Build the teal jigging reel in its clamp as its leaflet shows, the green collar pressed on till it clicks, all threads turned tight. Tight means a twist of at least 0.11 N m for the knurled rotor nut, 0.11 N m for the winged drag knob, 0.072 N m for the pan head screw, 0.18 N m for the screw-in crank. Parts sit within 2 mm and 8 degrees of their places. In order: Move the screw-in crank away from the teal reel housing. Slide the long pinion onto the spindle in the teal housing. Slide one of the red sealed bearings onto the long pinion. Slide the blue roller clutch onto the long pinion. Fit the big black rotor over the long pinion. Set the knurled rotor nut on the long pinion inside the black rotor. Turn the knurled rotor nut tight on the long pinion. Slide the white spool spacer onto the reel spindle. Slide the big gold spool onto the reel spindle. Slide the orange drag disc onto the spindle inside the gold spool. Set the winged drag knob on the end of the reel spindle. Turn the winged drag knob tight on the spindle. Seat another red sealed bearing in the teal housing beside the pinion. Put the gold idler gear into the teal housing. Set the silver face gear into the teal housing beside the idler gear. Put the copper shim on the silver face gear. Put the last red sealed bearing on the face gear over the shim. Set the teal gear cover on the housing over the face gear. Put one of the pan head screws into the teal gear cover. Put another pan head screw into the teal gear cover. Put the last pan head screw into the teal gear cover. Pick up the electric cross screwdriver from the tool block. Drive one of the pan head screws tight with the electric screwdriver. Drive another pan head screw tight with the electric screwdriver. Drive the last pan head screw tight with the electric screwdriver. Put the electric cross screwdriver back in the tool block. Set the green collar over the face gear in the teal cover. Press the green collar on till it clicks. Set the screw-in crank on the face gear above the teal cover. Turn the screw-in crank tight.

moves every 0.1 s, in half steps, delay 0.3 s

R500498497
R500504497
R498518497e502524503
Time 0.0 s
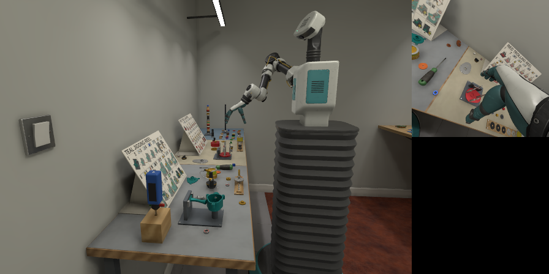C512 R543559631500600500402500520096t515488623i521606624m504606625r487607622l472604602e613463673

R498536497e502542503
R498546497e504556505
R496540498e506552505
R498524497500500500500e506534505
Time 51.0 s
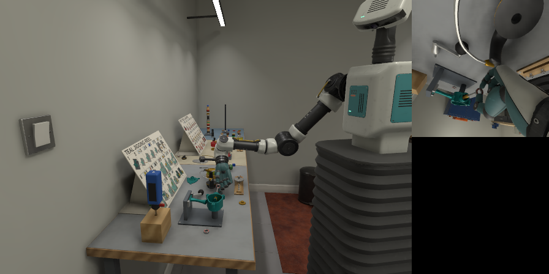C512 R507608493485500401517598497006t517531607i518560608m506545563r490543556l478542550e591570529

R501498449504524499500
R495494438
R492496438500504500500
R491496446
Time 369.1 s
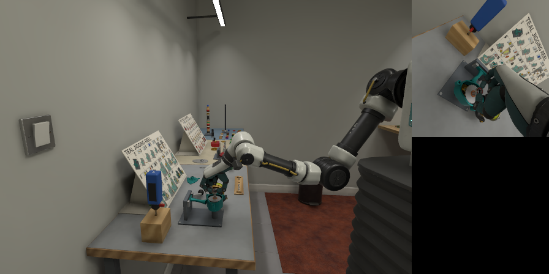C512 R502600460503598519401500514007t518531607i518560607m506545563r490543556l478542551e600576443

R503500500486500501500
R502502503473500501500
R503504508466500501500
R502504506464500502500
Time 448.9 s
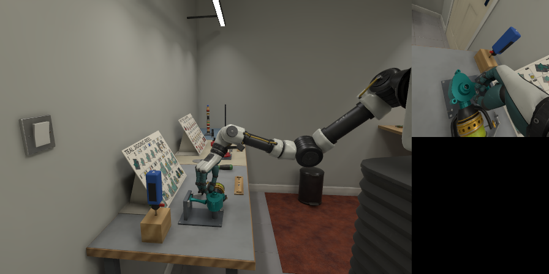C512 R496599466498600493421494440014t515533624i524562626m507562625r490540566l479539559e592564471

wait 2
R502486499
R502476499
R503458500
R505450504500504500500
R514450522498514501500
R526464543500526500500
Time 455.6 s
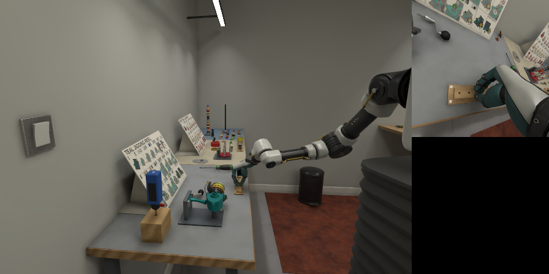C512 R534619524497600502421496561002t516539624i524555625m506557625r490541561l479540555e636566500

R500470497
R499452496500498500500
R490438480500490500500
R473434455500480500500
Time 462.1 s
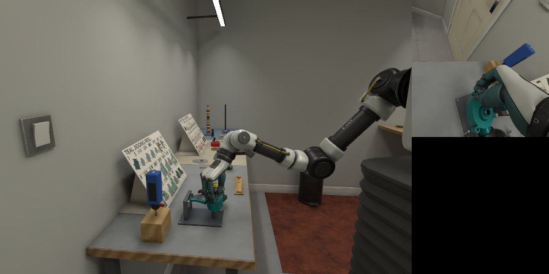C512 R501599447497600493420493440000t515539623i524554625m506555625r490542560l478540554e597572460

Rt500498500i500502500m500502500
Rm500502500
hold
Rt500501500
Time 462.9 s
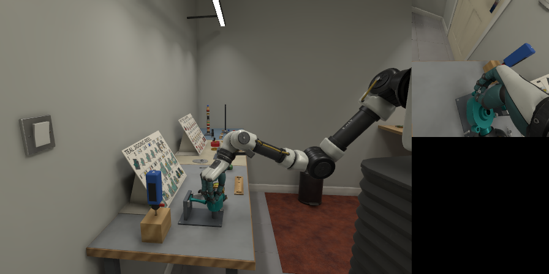C512 R501599447497600493420493440004t514538624i524556625m506557625r490542560l478540554e597572460

Rt501499501
Rr500500502
R502496499l501500501
R500496500r500500501
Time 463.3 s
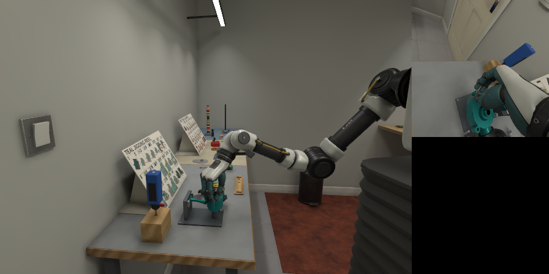C512 R501599447497600493420493440008t515535624i524558625m506558625r490540565l478540558e597572460

Ri500500501
Rl500499501
Rt500499500
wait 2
R503490498t500498500i500502500m500502500
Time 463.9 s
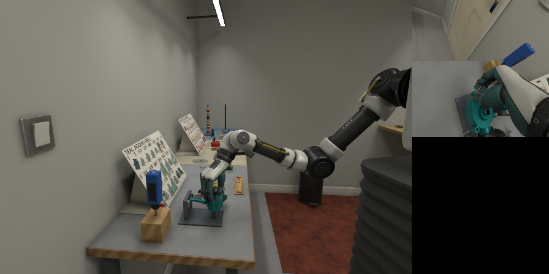C512 R501599447497600493420493440008t515535625i524558626m506558625r490540566l478539559e597571460

R503484498t500495500i500505500m500506500
R506478498t500495500i500505500
R510474497
R519466495
R526462495
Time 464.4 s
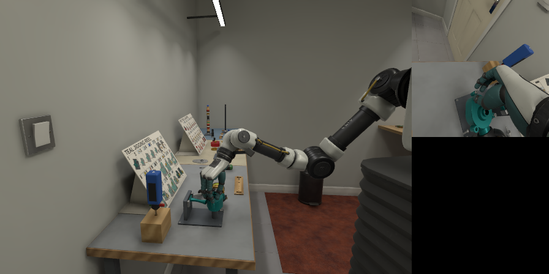C512 R501597447497600493420493440017t515531625i524563626m506563625r490540566l478539559e596571460

R529462495
R526468495499500498500
R516478495
R508490497
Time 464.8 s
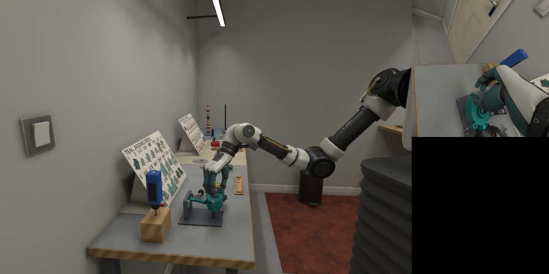C512 R505591447497600493420493440019t515530625i524564626m506564625r490540566l478539559e598572462

hold
hold
Rt500499500i500503500
Rt500490502i499513502m500492494
Rt500475502i498527502m499481477
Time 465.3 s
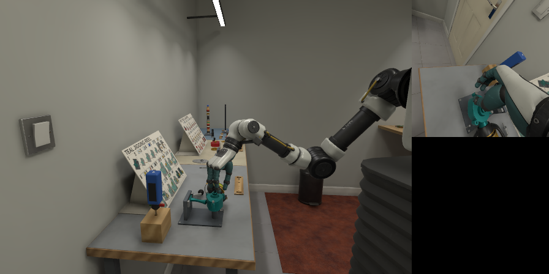C512 R507589446498600492420494440019t515530625i524564626m506564625r490540566l478539559e599572462

Rt500466499i494533499m500481461
Rt501470496i495527496m500490460
Rt500482496i494514496m501498478
Rm501499492
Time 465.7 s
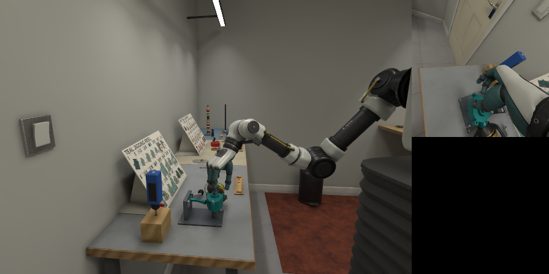C512 R507589446498600492420493440047t515506627i521592628m505545600r490540566l478539559e599572463

Rm501501496
Rm500501497
hold
hold
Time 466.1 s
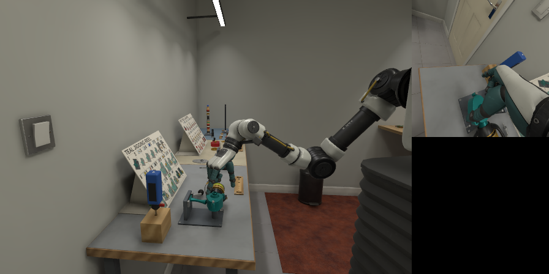C512 R507589446498600492420494440070t515489623i515605624m506543576r490540566l478539559e599572463

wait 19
R512500503507492510500t500516502i499491502
R523502507513482517500t500518502i499489502
R533506510516476521500t500515501i500487501
R533504510516476521500t500511500i500490500
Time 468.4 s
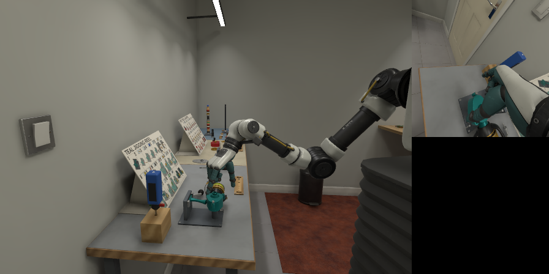C512 R507589446496600494421493438066t515492624i515603625m506544575r490540566l478539559e600573463

R533506510516476521500t500513500i500491500
R531506511517476522500t500514500i500490500
R531508511517476522500t500511500i500490500
R530508510517474522500t500509500i500490500
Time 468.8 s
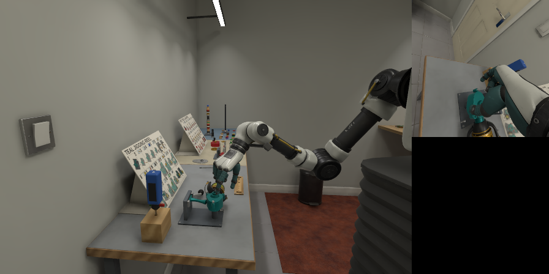C512 R513590449482598503434490426039t515512625i515587626m506544575r490540566l478539559e608576467

R531508511519474521500t500508500i500487500
R533508513517474522500t500508500i500486500
R533510513518474524500t501510497i501487497m500500499r500500499
R531512514517474525500t500503499i500495499m500500499r500501500
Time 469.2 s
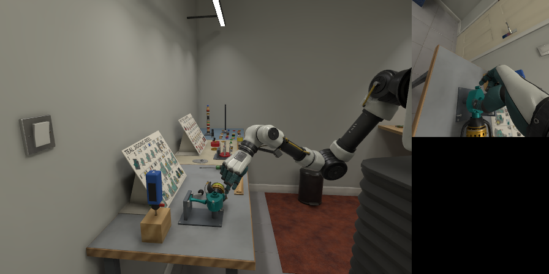C512 R518592452466593510449491414019t515525625i515574626m506543574r490540566l478539559e617578473

R527516515515476526500t501511497i502487496m500500499r500500499
R522518516515478526500t500498501i500501501m500500501r500500501
R517520515514480527500t501510497i501490497m500500499r500500499l501500499
R512522516512480526500t500494502i499506502m500500501r500500501l501500501
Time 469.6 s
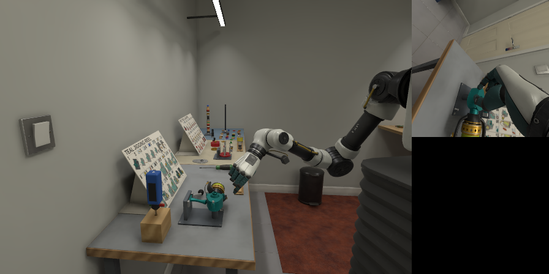C512 R523595455449585513466494406003t515534623i516560624m506543573r490540565l478539559e628577482

R508526517510482525500l500500501
R502528516507484525500t499493502m500500501
R499530516505486526500
R495534516504488528500
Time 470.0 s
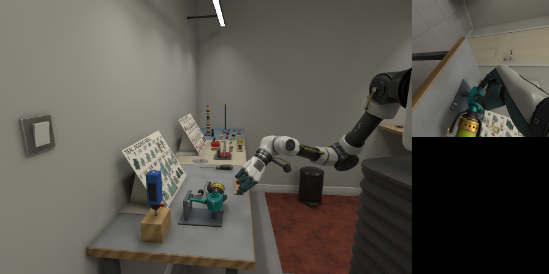C512 R525599459433573512480497402004t516533624i516560625m506543574r490540566l479539560e637574490

R491538517503488530500
R487542520504486532500
R489544521504486532500
R489542521504488532500
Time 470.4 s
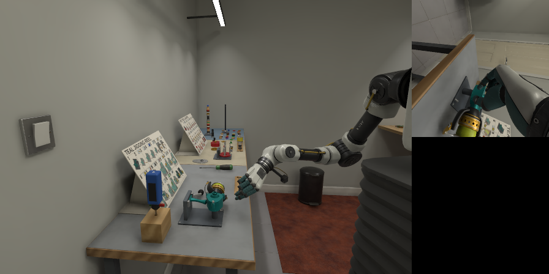C512 R524606462419559507489497401007t515531624i516562625m506544575r490540566l478539560e642572493

R489540519503488530500
R489534516502488526500
R493518510502492519500
hold
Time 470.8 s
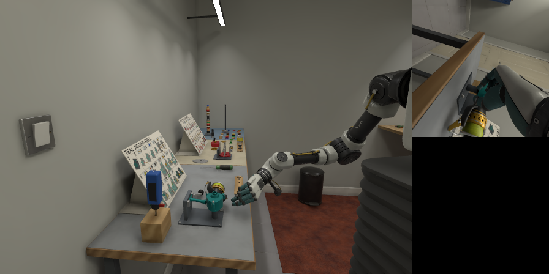C512 R521614467408540501498498400007t515531624i516562625m506544575r490540566l478539560e641570495

hold
hold
hold
R500498497
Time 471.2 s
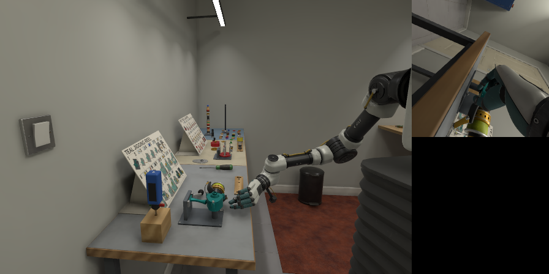C512 R520616468405532498502499400007t515531624i516562625m506544575r490540566l478539560e639570496

R495500496
R488506497
R480510497
R478510497
R476510496
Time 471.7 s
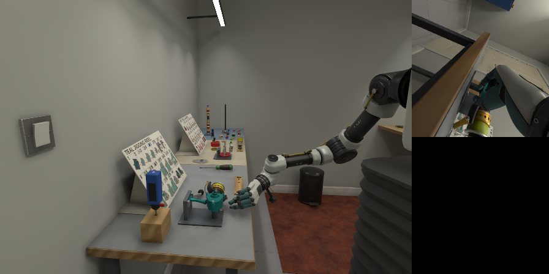C512 R519617468405532498502499400007t515531624i516562625m506544575r490540566l478539560e638570495

R479510496
R480510497
R485506497
R485502497
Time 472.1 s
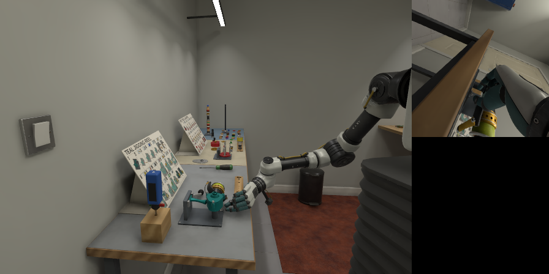C512 R514620468405532498502499400007t515531624i516562625m506544575r490540566l478539560e633573491

R488502497
R486500498
R486502498
R489498499
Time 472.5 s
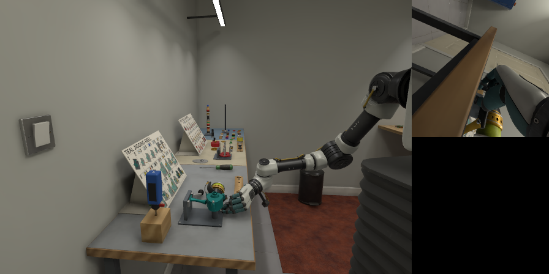C512 R511621467405532498502499400007t515531624i516562625m506544575r490540566l478539560e629574488

R496498498
hold
hold
Rt500505500i500496500
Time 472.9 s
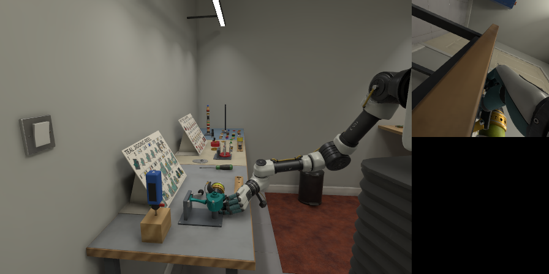C512 R509622468405532498502499400007t515531624i516562625m506544575r490540566l478539560e627574487

hold
Rt500505500i500495500
Rt501502499
Rt501504499i501495499m500500498r500500498l501500498
Rt501504499m500500497r500500497
Rm500500497r500500497l501500497
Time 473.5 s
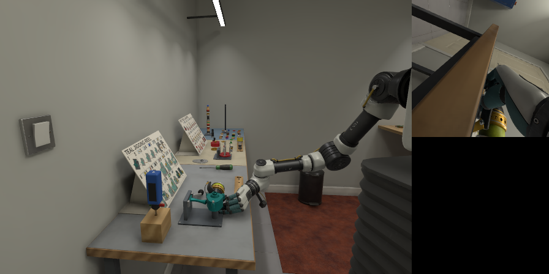C512 R509622467405532498502499400000t514536624i516558626m506543574r490540566l478539560e627574487

Rm500500497r500500497
Rm500500497l500500498
Rr500501498l500501498
Rt501504499m500500498
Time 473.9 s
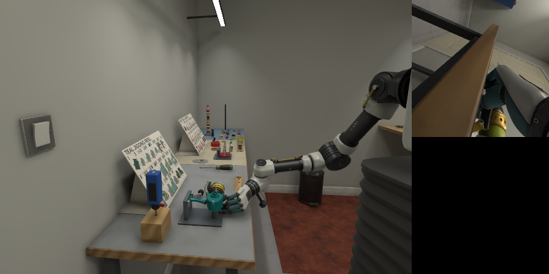C512 R509622467405532498502499400000t515537624i516557626m506544571r490540563l479539557e627574487

hold
R504496499
R512492499
R519492498
R526492498
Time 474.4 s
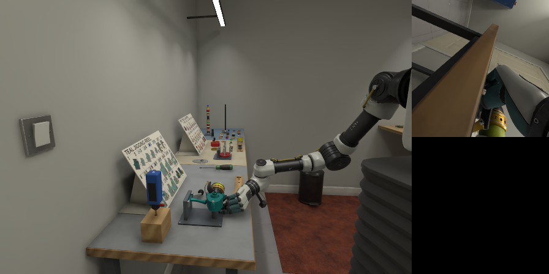C512 R509622467405532498502499400000t515537624i516557626m506544568r490541561l479540555e627574487

R529492495
R531494491
R529496485
R526496478
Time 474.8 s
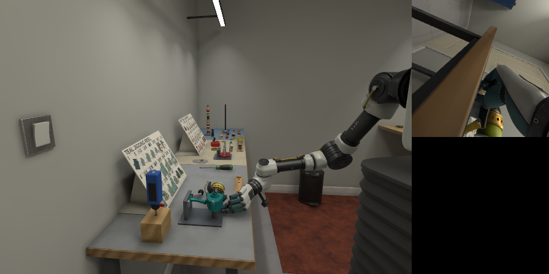C512 R513621468405533498502499400000t515537624i516557626m506544568r490541561l479540555e632573490

R521496471
R517496467
R513496462
R508498458499502498500
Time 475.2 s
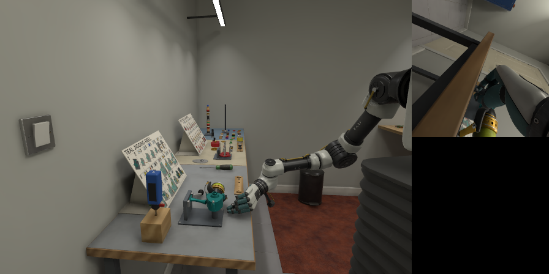C512 R518621465405532498502499400000t515537624i516557626m506544568r490541561l479540555e638574490

R503498455500502497500
R499496450500504497500
R497496450500504497500
R496496452500504497500
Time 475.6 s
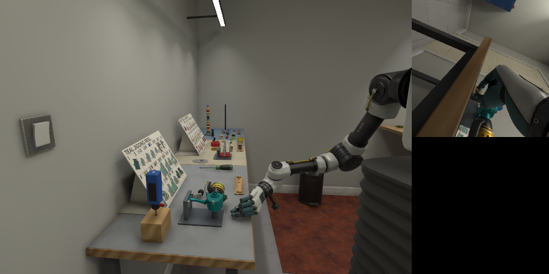C512 R521621457406533499501498400000t515537624i516557626m506544568r490541561l479540555e641577485

R493496455500502497500
R493498455500504497500
R493498455500504497500
R495498454500504497500
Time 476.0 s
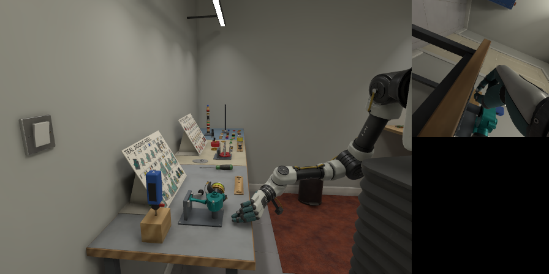C512 R520621448406535501499499400000t515537624i516557626m506544568r490541561l479540555e642582475

R495496454500502497500
R493498455500502497500
R493500462502502499500
R497504470502502499500
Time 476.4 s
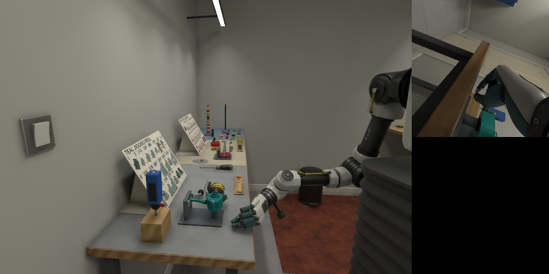C512 R519621440407537503496499400000t515537624i516557626m506544568r490541561l479540555e641586464

R499504476
R498504481
R499506486
R500506493
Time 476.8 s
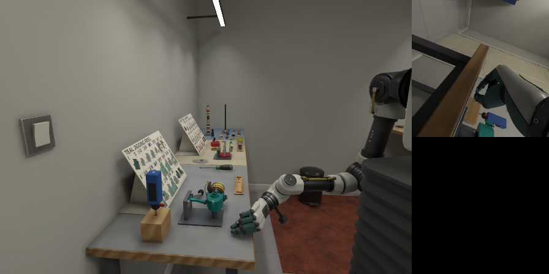C512 R518622433407538504495500400000t515537624i516557626m506544568r490541561l479540555e641587456

hold
hold
R500498497
hold
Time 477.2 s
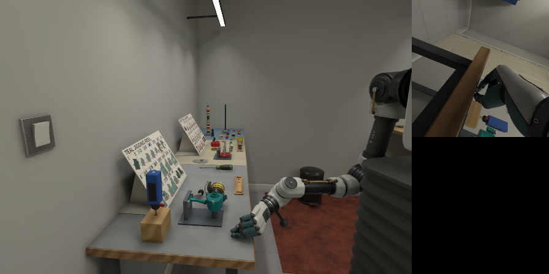C512 R517623431407538505495500400000t515537624i516557626m506544568r490541561l479540555e640587455

hold
hold
hold
hold
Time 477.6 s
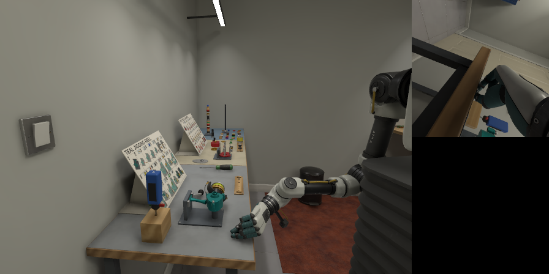C512 R517623431407538505495500400000t515537624i516557626m506544568r490541561l479540555e640587454

R499498498
hold
hold
hold
Rt500502499i500498499
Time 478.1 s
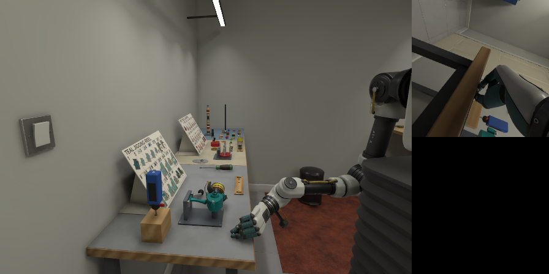C512 R517623431407538504495500400000t515537624i516557626m506544568r490541561l479540555e640587454

Rt500501500i500499500
Rt500498500i500502500
R500498497t500497500i500504500
Ri500503500
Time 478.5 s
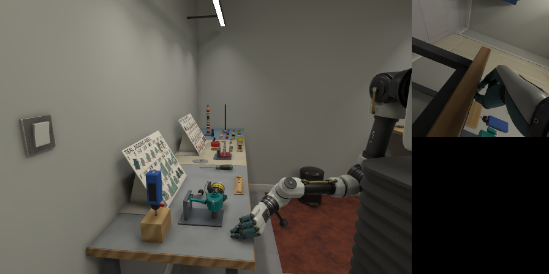C512 R517623431407538504495500400000t515537624i516557625m506544568r490541561l479540555e640587454

hold
hold
Ri499502500
hold
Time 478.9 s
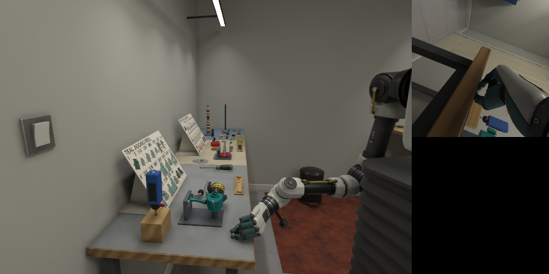C512 R517623431407538504495500400004t515534624i515561625m506544568r490541561l479540555e640587454

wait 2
R502490499i501500500
R502484499
R502478499500500497500i500501500m500500502r500500501l500500501
R500476500500502493500t500499500i499500500m500499503r500500502l500500502
R502470499498504484500i499500500m500499503r500499503
R503466498498506474500m500500502r500500502l500500502
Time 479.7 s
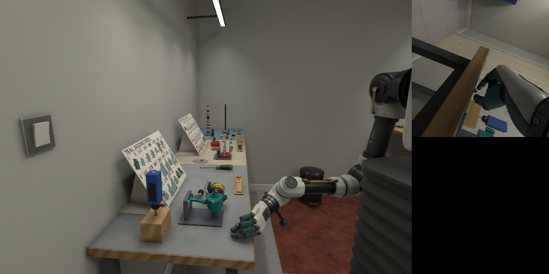C512 R517621431408538504495500400004t515534624i516561625m506544569r490541561l479540555e640587454

R503466498497506467500m500500502r500500502
R502468499496508465500m500500502r500500502l500500502
R498472501496508465500m500500502
R498476501496508465500m500501502l500499501
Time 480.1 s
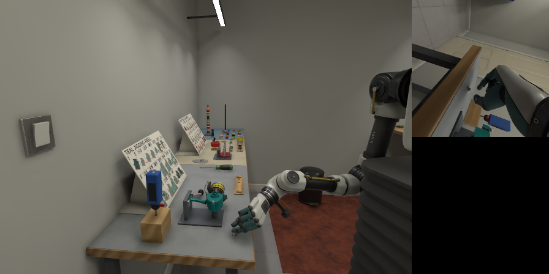C512 R518616431415552506492499400004t515533624i515561625m506543572r491540564l479540558e638588452

R496482501496506465500
R493486500495506464500
R491488502493506462500
R488492501494508459500
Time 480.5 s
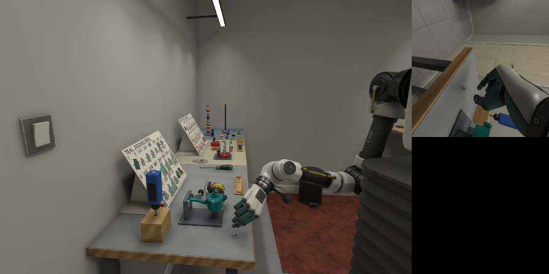C512 R518613431430571508487499401004t515533624i515561625m507544574r491540566l478539559e631587450

R487496503493506458500
R486500501493506458500
R486502501492506460500
R486502501492506463500
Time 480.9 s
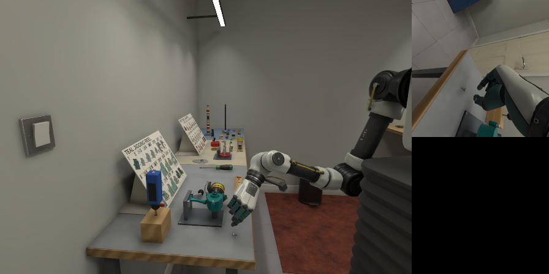C512 R517612432452587507482498402004t515533624i515561625m507544574r491540566l478539559e619584451

R485502504492506463500
R487500503492506463500
R486502501493506462500
R487502500493506465500
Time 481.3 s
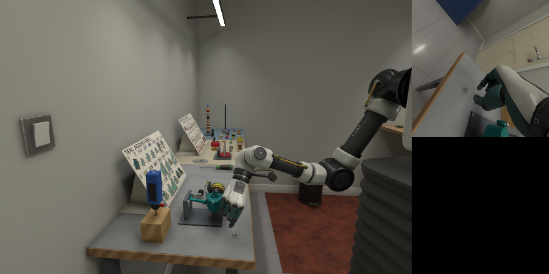C512 R514614432477597504478498403004t515533624i515561625m507544575r491540566l478539559e606578451

R492498499494504476500
hold
hold
hold
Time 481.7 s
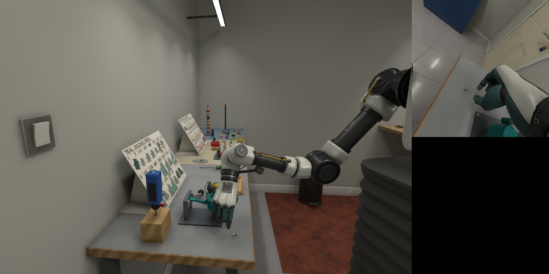C512 R513615433500600499474499404004t515533624i515561625m507544575r491540566l478539559e594571451

hold
R502498499
Rt500499500
Rt500495502i499507502
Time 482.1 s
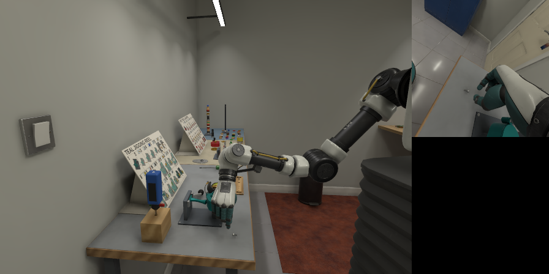C512 R513615433500600499474499404004t515533624i515561625m507544575r491540566l478539559e594571451

Rt500482503i499521503
Rt500467501i499534500
Rt500463497i500534496
Rt501473496i501523495
hold
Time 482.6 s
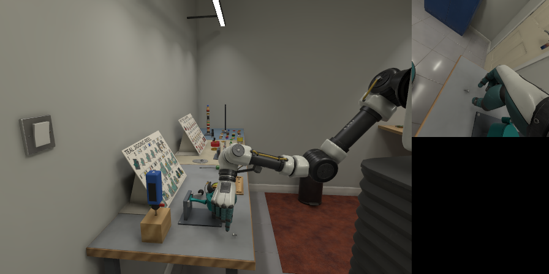C512 R513615433500600499474499404034t515515627i514583628m507544575r491540566l478539559e594571451

Rt500495499
hold
Rt500504501i500496501
R502502499t500512501i500481498
